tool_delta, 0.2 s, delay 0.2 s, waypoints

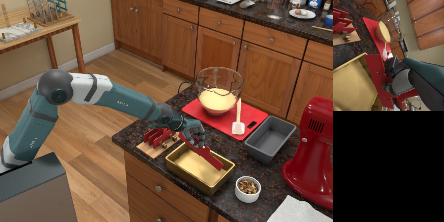R 128 869 950, 36 91 -20, 65 -9 76, 0, tips 16 40 124, 22 53 125, 4 53 125. Base. Camera 1915, 1 60 80, 100 -1 0

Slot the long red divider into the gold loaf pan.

R495505503495488490501t501513495i499492497m500495498 B500500500
